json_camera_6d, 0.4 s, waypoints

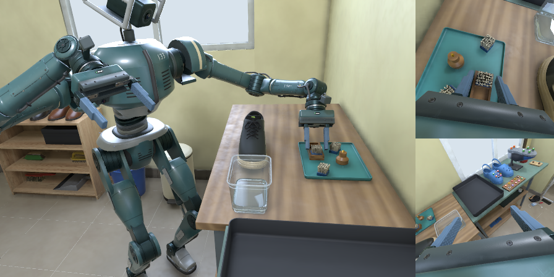R -168 -55 635, 68 67 -30, -65 36 -67, 110. L 363 25 1015, -6 97 -25, -98 -1 19, 48. Base. Camera 517, -7 -91 -42
{"right": {"position": [-0.168, -0.055, 0.635], "rotation": [0.348, -0.647, -0.679, -0.650, 0.356, -0.672], "gripper": 0.110}, "left": {"position": [0.363, 0.025, 1.015], "rotation": [-0.180, -0.261, -0.949, -0.982, -0.015, 0.190], "gripper": 0.048}, "base": [0.000, 0.000, 0.000]}

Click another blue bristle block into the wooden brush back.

{"right": {"position": [-0.168, -0.054, 0.635], "rotation": [0.348, -0.647, -0.679, -0.650, 0.356, -0.672], "gripper": 0.110}, "left": {"position": [0.360, 0.004, 1.002], "rotation": [-0.183, -0.260, -0.948, -0.981, -0.010, 0.192], "gripper": 0.048}, "base": [0.000, 0.000, 0.000]}
